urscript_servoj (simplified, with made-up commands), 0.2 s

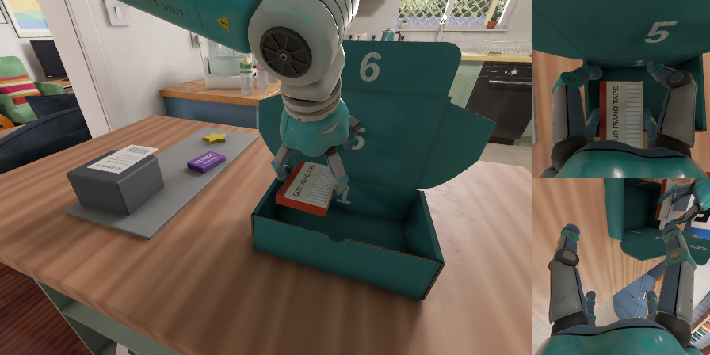R joints 52 44 -25 72 95 -90 -17, 549 -234 1064, 1 67 -75, 72 51 47, 126, tips 0 -73 123, 73 0 123, 0 73 123, -73 0 123. L joints 83 35 -91 106 -134 72 52, 503 72 979, 57 -4 -82, 53 -74 40, 93, tips 0 53 124, 42 0 123, 0 -54 123, -55 0 123. Torso joints 535. Base. Head 20 31. Camera 161 31 1151, 80 29 -52, 34 -94 0
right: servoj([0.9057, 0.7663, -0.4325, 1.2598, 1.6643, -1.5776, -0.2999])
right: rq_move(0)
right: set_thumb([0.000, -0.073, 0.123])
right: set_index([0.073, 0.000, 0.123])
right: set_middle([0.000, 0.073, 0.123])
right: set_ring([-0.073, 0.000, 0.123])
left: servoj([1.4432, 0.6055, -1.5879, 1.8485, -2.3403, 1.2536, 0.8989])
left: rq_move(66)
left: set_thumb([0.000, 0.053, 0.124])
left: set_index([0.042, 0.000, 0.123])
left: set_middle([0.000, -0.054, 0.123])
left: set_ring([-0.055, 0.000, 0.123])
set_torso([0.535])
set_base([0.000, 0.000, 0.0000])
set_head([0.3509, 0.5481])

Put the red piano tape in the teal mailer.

left: servoj([1.4716, 0.4070, -1.5650, 1.6616, -2.3057, 1.2915, 0.9249])
left: rq_move(96)
left: set_middle([0.000, -0.044, 0.123])
left: set_ring([-0.045, 0.000, 0.124])
set_base([0.000, 0.000, -0.0001])
